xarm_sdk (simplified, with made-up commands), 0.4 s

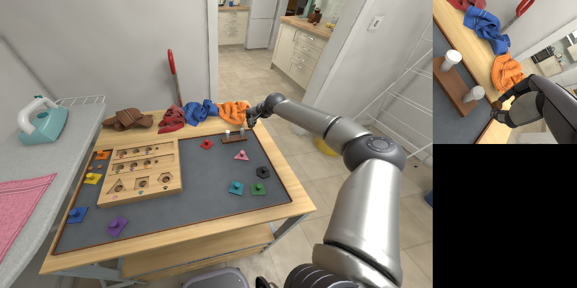R 642 -289 935, 5 -2 -100, 99 16 5, 6, tips 13 25 104, 13 51 105, 6 37 57, -8 35 51. Base. Head -12 47. Camera 129 -20 1401, 67 -15 -73, -21 -98 0
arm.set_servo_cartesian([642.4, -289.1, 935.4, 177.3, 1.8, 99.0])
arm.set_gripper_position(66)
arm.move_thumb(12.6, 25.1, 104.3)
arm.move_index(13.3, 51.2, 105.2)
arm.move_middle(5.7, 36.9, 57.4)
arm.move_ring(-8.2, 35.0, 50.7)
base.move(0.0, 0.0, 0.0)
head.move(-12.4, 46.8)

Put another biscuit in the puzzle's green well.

arm.set_servo_cartesian([623.6, -169.2, 959.6, 174.9, 7.1, 112.1])
arm.set_gripper_position(0)
arm.move_thumb(12.8, 29.1, 103.3)
arm.move_index(13.9, 47.1, 104.2)
arm.move_middle(5.6, 36.8, 58.1)
arm.move_ring(-8.1, 34.6, 51.1)
base.move(-0.1, 0.2, 0.0)
